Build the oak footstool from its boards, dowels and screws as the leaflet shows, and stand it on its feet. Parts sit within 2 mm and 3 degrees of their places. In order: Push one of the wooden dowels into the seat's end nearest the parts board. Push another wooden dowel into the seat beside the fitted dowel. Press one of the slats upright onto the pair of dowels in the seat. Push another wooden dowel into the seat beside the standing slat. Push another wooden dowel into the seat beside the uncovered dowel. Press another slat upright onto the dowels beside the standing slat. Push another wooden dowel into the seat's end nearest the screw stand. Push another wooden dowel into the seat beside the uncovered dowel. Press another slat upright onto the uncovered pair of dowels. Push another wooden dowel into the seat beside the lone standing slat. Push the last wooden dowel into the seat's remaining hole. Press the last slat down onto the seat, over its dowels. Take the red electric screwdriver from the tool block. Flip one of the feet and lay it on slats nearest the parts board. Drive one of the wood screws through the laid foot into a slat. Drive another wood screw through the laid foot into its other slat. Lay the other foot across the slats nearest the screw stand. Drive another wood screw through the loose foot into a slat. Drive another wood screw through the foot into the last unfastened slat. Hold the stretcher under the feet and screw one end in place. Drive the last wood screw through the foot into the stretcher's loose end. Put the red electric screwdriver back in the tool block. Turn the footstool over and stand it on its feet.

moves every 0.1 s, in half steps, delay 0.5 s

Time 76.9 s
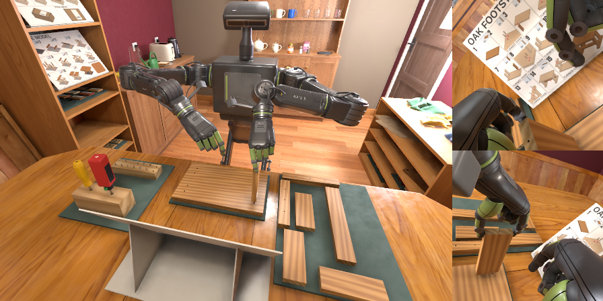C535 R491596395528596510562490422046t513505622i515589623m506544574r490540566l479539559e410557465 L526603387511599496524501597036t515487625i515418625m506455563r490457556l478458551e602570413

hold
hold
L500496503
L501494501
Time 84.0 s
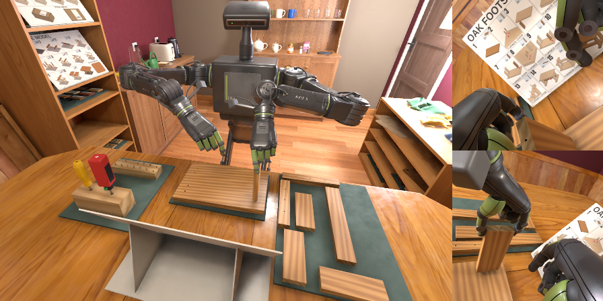C535 R491597395528596510562490422046t513505622i515589623m506544574r490540566l479539559e410556465 L527603385510600499522499598036t515487625i515418626m506455563r490457556l478458551e603570413

L501494501
L503494500
L504494498
L506494497500500500500
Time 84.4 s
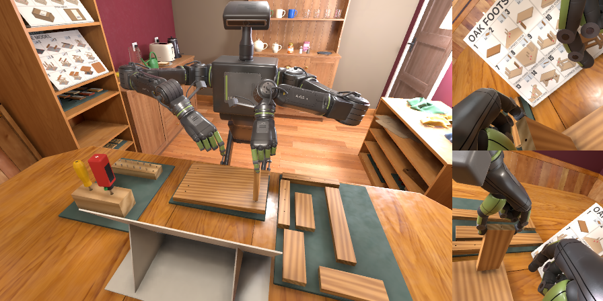C535 R491597395528596510562490422046t513505622i515589623m506544574r490540566l479539559e410556465 L527602385510600499522499598036t515487625i515418626m506455563r490457556l478458551e603570413

L506494497
L504500501
L501504501
L501506501
L501506501
L500506503501502501500
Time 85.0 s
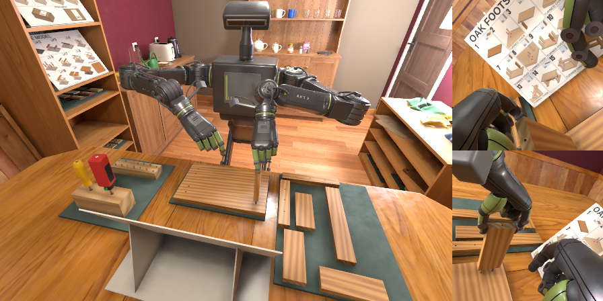C535 R491596395528596510562490422046t513505622i515589623m506544574r490540566l479539559e410556465 L528602384510600499522499597036t515487625i515418625m506455563r490457556l478458551e604570414

L504508504502502504500
L509508503502500504500
L509508503500500503500
L503510503500500503500
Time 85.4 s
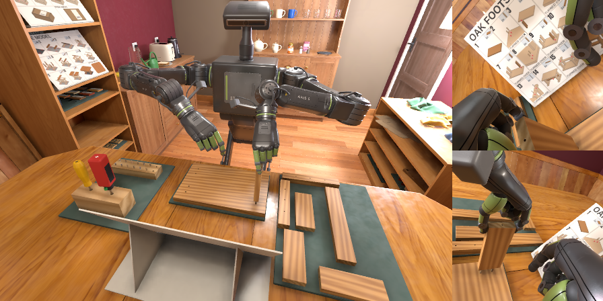C535 R491597395528596510562490422046t513505622i515589623m506544574r490540566l479539559e410556465 L528603384510600499522499598036t515487625i515418625m506455563r490457556l478458551e604570414

L501510501
hold
hold
L501506501
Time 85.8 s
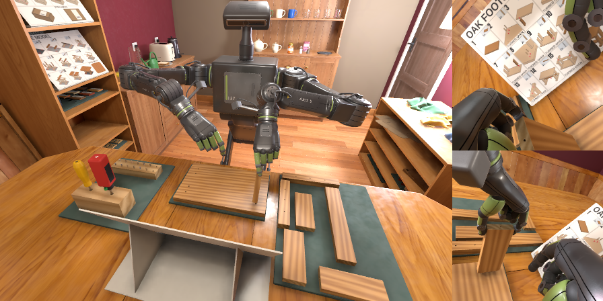C535 R491597395528596510562490422046t513505622i515589623m506544574r490540566l479539559e410556465 L529605384508600500523498597036t515487625i515418625m506455563r490457556l478458551e607572415

L502504504
L502500504
L503496503
L504492504
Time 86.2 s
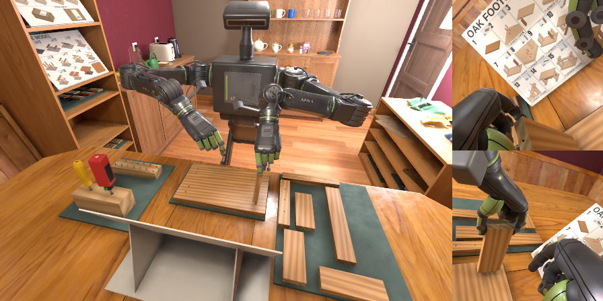C535 R491597395528596510562490422046t513505622i515589623m506544574r490540566l479539559e410556465 L529605384506600500523499597036t514487625i515418625m506455563r490457556l478458551e607572415

L503490506
L502490504
L503492503499500501500
L501494501
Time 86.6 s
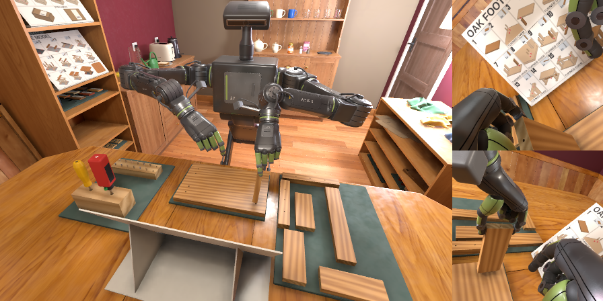C535 R491597395528596510562490422046t513505622i515589623m506544574r490540566l479539559e410556465 L530605384507600500523499597036t515487625i515418625m506455563r490457556l478458551e607572415

hold
hold
hold
L499496501
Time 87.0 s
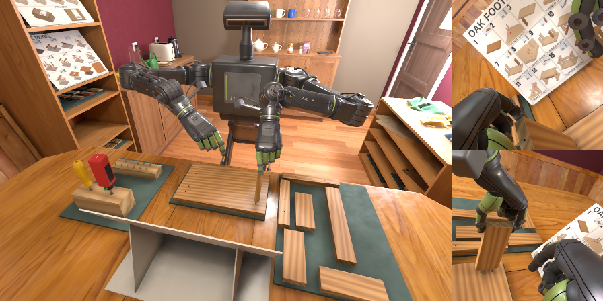C535 R491597395528596510562490422046t513505622i515589623m506544574r490540566l479539559e410556465 L530604385506600500523499597036t515487625i515418625m506455563r490457556l478458551e608572415

L497496500
L497498500
L497498500
hold
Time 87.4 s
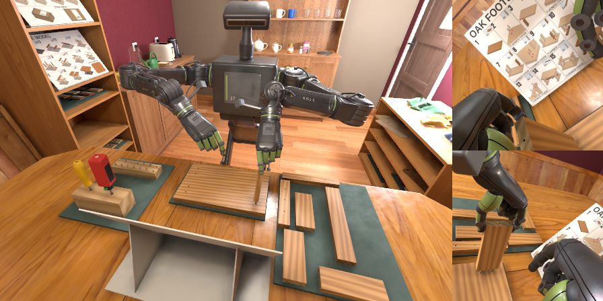C535 R491597395528596510562490422046t513505622i515589623m506544574r490540566l479539559e410556465 L530604385506600500523499597036t515487625i515418625m506455563r490457556l478458551e608572415

L499502501
L500504503
L500506503
L500506503
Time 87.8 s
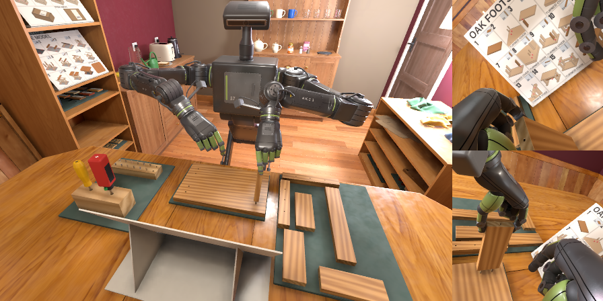C535 R491597395528596510562490422046t513505622i515589623m506544574r490540566l479539559e410556465 L529604384506600500523499597036t515487625i515418625m506455563r490457556l478458551e607572415

L497506503500500497500
L495506506498500496500
L496506504498500496500
L497508503
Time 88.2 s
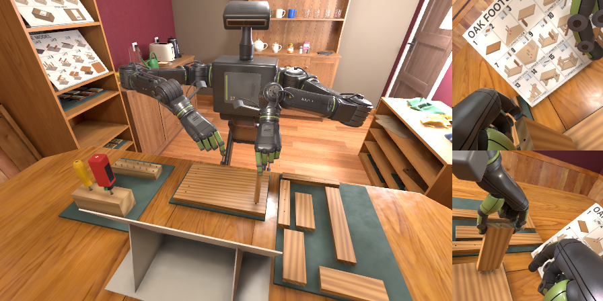C535 R491597395528596510562490422046t513505622i515589623m506544574r490540566l479539559e410556465 L529605384506600500523499597036t515487625i515418625m506455563r490457556l478458551e607572415

L500508503
hold
hold
R508500500501500499500 Lt502484498i502516499
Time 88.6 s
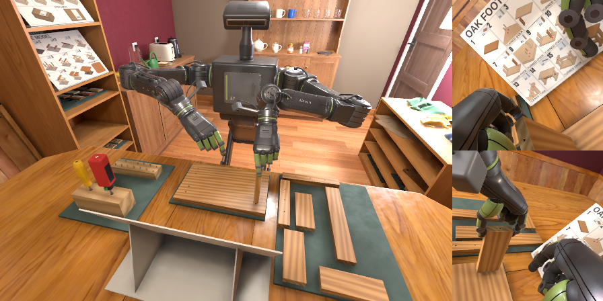C535 R491596395528596510562490422046t513505622i515589623m506544574r490540566l479539559e410556465 L528606385508600499523499597036t514487625i515418625m506455563r490457556l478458551e606573414

R517500497503500497500 L501502501t501494500i501505500
R525500494504500496500 L501480501t500501500i500499500
R529500492504498496500 L501456501500502500500t500503500i500497500
R534500493505498494500 L504448507500512506500t500505500i500495500
R537502496505498491500 L509460511503522508500t500506500i500494500m500501505r500502503l501502504
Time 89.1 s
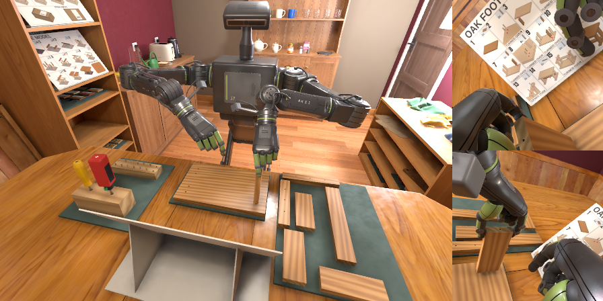C535 R491597395528596510562490422046t513505622i515589623m506544574r490540566l479539559e410557464 L528606385508600499523499597036t514487625i515418625m506455563r490457556l478458551e606573414

R537502493504500493500 L513480512506528511500t501505500i500497500m500500506r500501503l500501503
R535502492504500496500 L515492511506532514500t501502500m500500506r500502507l501502505
R534502493504500496500e525498479 L516498509506534514500m500501505r500501505l500500503
R531504493504500496500 L515498511506534514500m500501504r500500503l500500503e549506530
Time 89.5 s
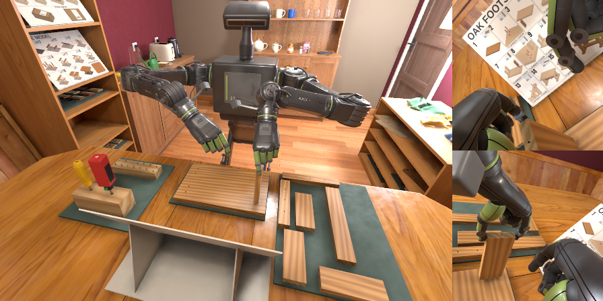C535 R497597393531594513563491423046t513505622i515589623m506544574r490540566l479539559e414558460 L528601385508600499525499597040t514490625i515416626m506455563r490457556l478458551e607570415

R527502495 L513498512506534514500m500501504r500500502l500500502e542504528
R525500496500500497500 L512496511506534514500r500500502
R521506498 L512500511507534512500l501500501
R520502497 L513498509506534514500l501500501
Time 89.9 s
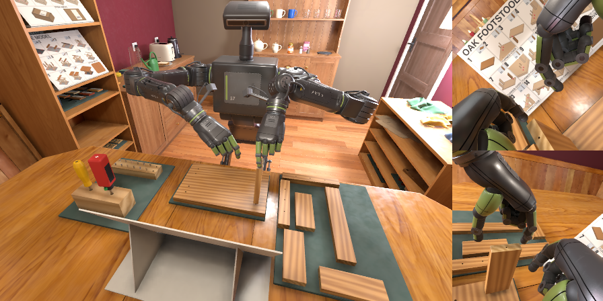C535 R505598391535592517562491422046t513505622i515589623m506544574r490540566l479539559e419559455 L531597387499600502545499589047t515495625i515411626m506455570r490459562l478461556e616572420

R520502497 L513498509506534514500
R520504497 L512498511506534514500l500500501
R518504498 L512498511505534513500r500501501
R517502499 L512500511505532513500
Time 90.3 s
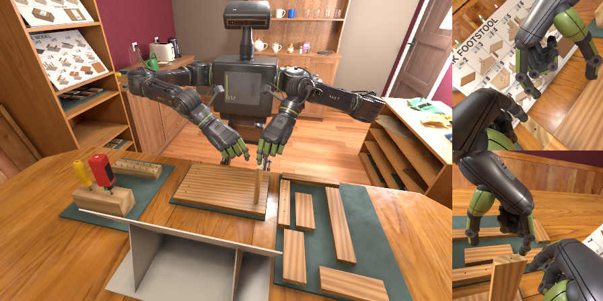C535 R511599390537591519562491422046t513505622i515589623m506544574r490540566l479539559e423559452 L534597389491599508567501574046t515495625i515411626m506456574r490459565l478461558e625574425

R514500500 L509508508505526510500
R511502500 L506514508504520507500
R506508500 L502518507
R500514503 L500518503
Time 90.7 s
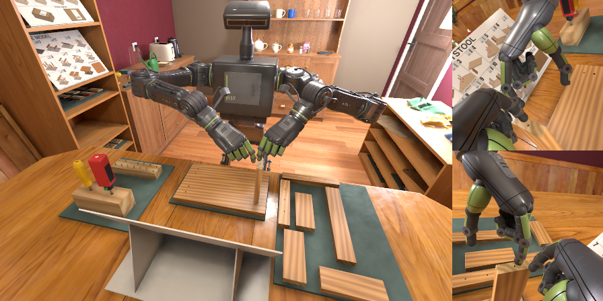C535 R516600389537591519562491422046t513505622i515589623m506544574r490540566l479539559e426559450 L536597391484597515584505555046t515495625i515411626m506456574r490459566l478461559e629577429

R497518506 L499518504500500500500
R497520506 L500522506
R499528504i500499500 L500530506
R499534504 L500536506i500501500
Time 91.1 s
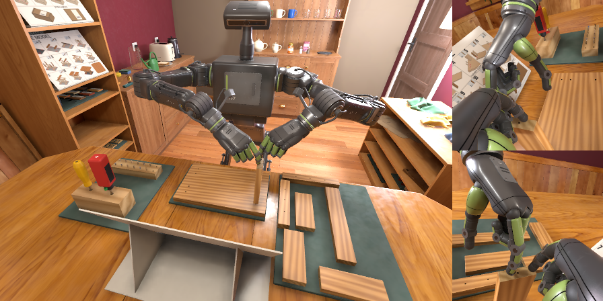C535 R519601388537591519562490422046t513505622i515589623m506544574r490540566l479539559e428559448 L538599393480596522592510539046t515495625i515411626m506456574r490460566l478460559e630580430

R497536506504498501500i500498500 L500538506i500502500
R497540506i500497500 L500540506
R499544507 L499544507i501504501
R499546507i499495501 L497546506
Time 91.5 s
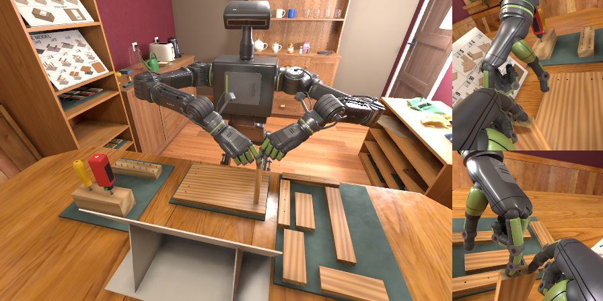C535 R519604388538591517562489422046t513505622i515590623m506544574r490540566l479539559e428562448 L539602393478595521591512539046t515495625i515410625m506456574r490460566l478460559e631581432

R500544506i499494502 L497544506i501505501
Ri499493502 Li501506501
Ri498492502 Li501507502
Ri498491502 Li501508502
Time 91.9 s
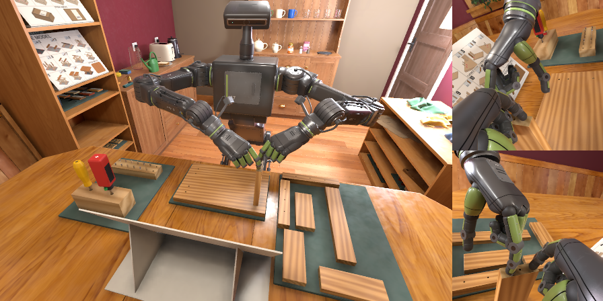C535 R519607388540590516562486423047t513505622i516591621m506544574r490540566l479539559e427565449 L539604393476595519591515539047t515495625i515409624m506456574r490460566l478460559e632582433

R500534506t502502498i499490496 L497534506i501508502
R500510506t502508491i500484486 L497510506i501508501
R495480506t502512485e508468497 L503482503i501510501
R464456513t501511488i501486492e484466515 L528464496e500476494
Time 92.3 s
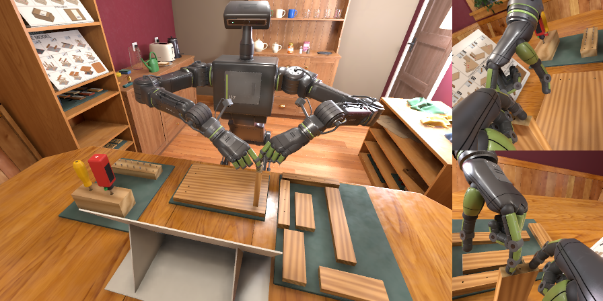C535 R519608389541590514561484423047t513505622i516592621m506544574r490540566l479539559e426566449 L539605393474595517590517540047t515495625i515409625m506456574r490460566l478460559e633583434

R430446522502500504500t501509493i501491498e457474534 L556454490i500504500
R409464536500506506500t501510498i501488500 L576470481496508496500i499496500
R405486537502514507500t501510499i501490500 L575498469491514495500i499494499
R413508534502524510500t501507500i501495500 L555526459487520493500
R425522534502530513500t501504500i501497500 L528544455481526494500
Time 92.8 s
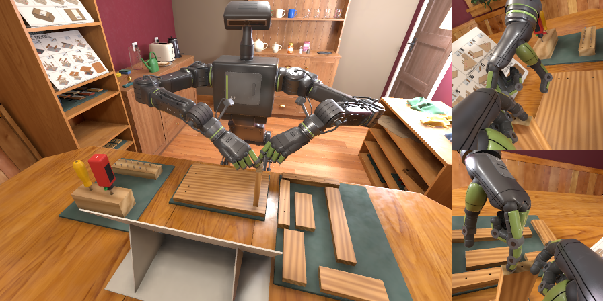C535 R517606389538591518562489423029t516516610i516576608m506544574r490540566l479539559e425561450 L540603393478595521591512539044t515495625i516416626m506456574r490460566l478460559e632580433

R435524535502532513500t500497500i500498499e464468554 L513552457479528494500
R436524536502534516500t500499499i501494498m500500498r500500499l500500499 L511552459479528494500
R438522537502534516500t500502500i500499500m500499500r499500500l500500501 L513550460479530494500
R436524536502534516500m500500501 L513552460477530492500
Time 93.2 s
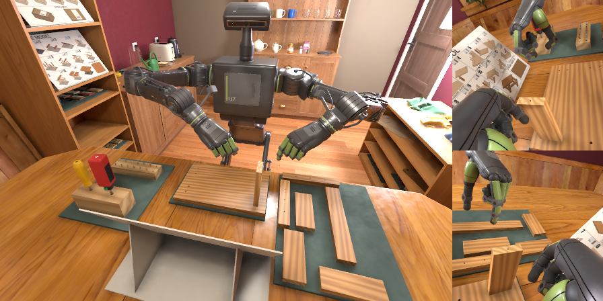C535 R498600395536592516556492418011t517528606i518564608m506544574r490540566l479539559e411558463 L556600387483597518594511532045t515495625i515413626m506456574r490460566l478460559e635579436

R436524533502534516500t500501500i499501500m500500501r500500501l501500500 L513552457477528492500
R437526535502534516500t500502500i499501500 L513552457479528494500
R437526535500534514500i500501500 L513556460479528494500
R439524533500532514500e484502534 L513558463479526494500
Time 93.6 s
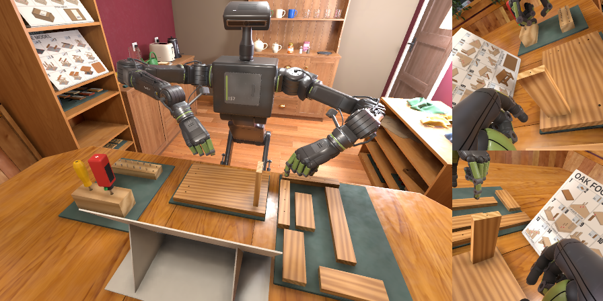C535 R483606402529595508534498406008t517528606i519559607m506544573r490540565l479539559e404552475 L560611376490599506599510510046t515495625i515412625m506456574r490460566l478460559e630583432

R439524533502532516500 L509560476486518495500
R437524532502534516500 L505556489491508497500
R436526533502534516500 L503534497
R437524535502534516500
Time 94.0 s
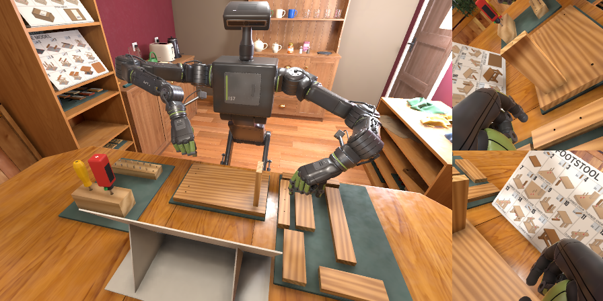C535 R469612409519598503509501400006t517531606i518561607m506543574r490540566l479539559e399553484 L563623366494600492599505487046t515495625i515412625m506456574r490460566l478460559e624587428

R439524533502534516500 L499498501
R437526532501532517500e495510514
R437526532502534516500e495506514
R437524532502534516500e496508513 L500498503500502500500e500494497
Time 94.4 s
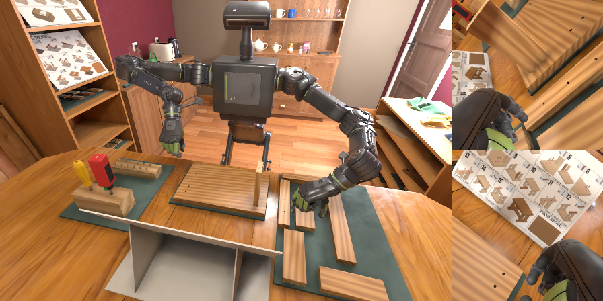C535 R454617416509600499484501401005t517532606i518562607m506543574r490540566l479539559e396554491 L565636361496599484597500476046t515495625i515412625m506456574r490460566l478460559e621591427

R437524532502534516500e496512510
R437524532502534516500e496514507
R437526532502534516500e497514506
R440528529500532514500
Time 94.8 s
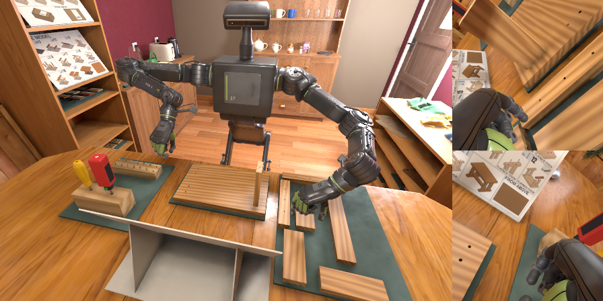C535 R440623423497600499459498409005t517532606i518562607m506543574r490540566l479539559e394557496 L565636361496598483597500476046t515495625i515412625m506456574r490460566l478460559e621591427

R455538521500524511500e497526500
R472546515500516508500e498532493
R488532507e501518490
Re500506497
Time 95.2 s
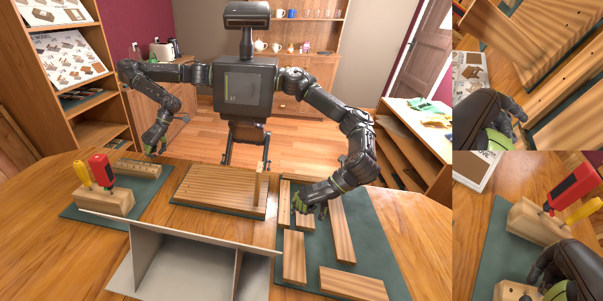C535 R426628430486599502437493422005t517532606i518562607m506543574r490540566l479539559e393560498 L565636361496598483597500475046t515495625i515412625m506456574r490460566l478460559e621590426

R501498501
hold
hold
hold
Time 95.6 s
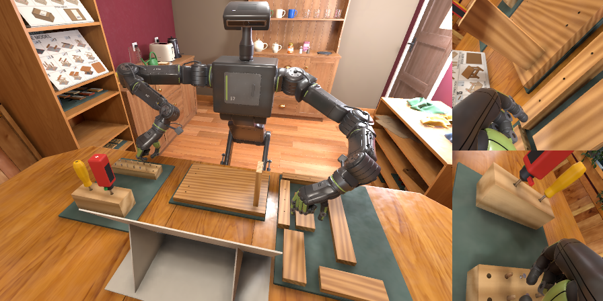C535 R417637434480598505426488433005t517532606i518562607m506543574r490540566l479539559e393565498 L565637361496599483597500475046t515495625i515412625m506456574r490460566l478460559e621591426

R500510503
R500522503
R500526503
R500522503
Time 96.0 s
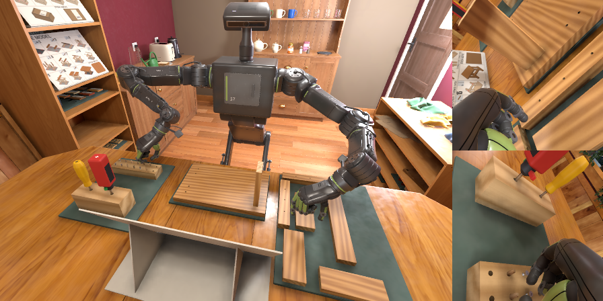C535 R417637434479598505427488433005t517532606i518562607m506543574r490540566l479539559e393565498 L565636361496599483597500475046t515495625i515412625m506456574r490460566l478460559e621591426

R500512503
hold
hold
R501498501
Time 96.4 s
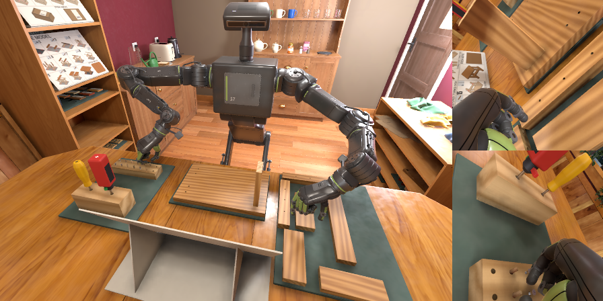C535 R417641434479598505427488433005t517532606i518562607m506543574r490540566l479539559e393567497 L565636361496599483597500475046t515495625i515412625m506456574r490460566l478460559e621591426

R501498499
hold
hold
hold
Rt500505500i500495500
